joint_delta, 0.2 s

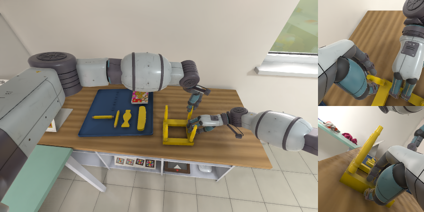R joints 80 52 -91 84 -20 52 69, 631 -140 35, -2 57 -82, -5 82 57, 18, tips 21 38 153, 30 77 154, 6 77 154. L joints 103 22 -96 96 63 -63 47, 700 -116 156, -15 10 -98, -82 55 18, 17, tips 21 -39 153, 33 -76 154, 9 -77 154. Torso joints 497. Base. Head 6 46. Camera 183 10 686, 69 7 -72, 10 -99 0

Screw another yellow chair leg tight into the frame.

R502498495496495499505496t500500500i500500500m500493498 L451478557515388349746494t500498500i500504500m500504500 B500500500
